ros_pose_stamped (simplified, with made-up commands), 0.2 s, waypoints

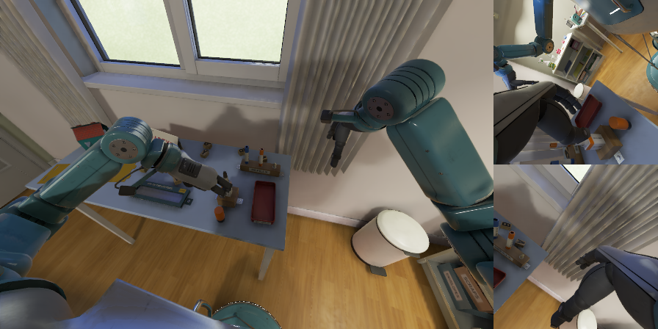R 565 -107 247, 0 0 -100, 100 0 0, 96, tips 15 -12 123, 21 106 124, 4 106 125. L 386 184 174, 32 -5 -95, -2 100 -6, 39, tips 15 -20 124, 24 -74 125, 7 -75 125. Base. Camera 167 23 547, 66 20 -73, 29 -96 0
right_pose: {position: {x: 0.5652, y: -0.1073, z: 0.2470}, orientation: {x: -0.707, y: -0.707, z: 0.000, w: 0.000}}
right_gripper: {position: 0.0960}
right_thumb: {thumb_x: 0.0150, thumb_y: -0.0120, thumb_z: 0.1231}
right_index: {index_x: 0.0212, index_y: 0.1056, index_z: 0.1243}
right_middle: {middle_x: 0.0040, middle_y: 0.1063, middle_z: 0.1253}
left_pose: {position: {x: 0.3863, y: 0.1839, z: 0.1744}, orientation: {x: -0.016, y: 0.986, z: -0.026, w: 0.162}}
left_gripper: {position: 0.0395}
left_thumb: {thumb_x: 0.0146, thumb_y: -0.0197, thumb_z: 0.1244}
left_index: {index_x: 0.0236, index_y: -0.0739, index_z: 0.1253}
left_middle: {middle_x: 0.0065, middle_y: -0.0745, middle_z: 0.1253}
base: {forward: 0.0000, left: 0.0000, turn_left: 0.000}

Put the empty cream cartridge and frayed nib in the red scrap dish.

right_pose: {position: {x: 0.5652, y: -0.1074, z: 0.2472}, orientation: {x: -0.707, y: -0.707, z: 0.000, w: 0.000}}
left_pose: {position: {x: 0.3934, y: 0.1867, z: 0.1865}, orientation: {x: 0.011, y: 0.970, z: -0.042, w: 0.239}}
left_gripper: {position: 0.0398}
left_thumb: {thumb_x: 0.0148, thumb_y: -0.0189, thumb_z: 0.1244}
left_index: {index_x: 0.0236, index_y: -0.0742, index_z: 0.1252}
left_middle: {middle_x: 0.0065, middle_y: -0.0746, middle_z: 0.1253}
base: {forward: -0.0001, left: 0.0000, turn_left: 0.000}
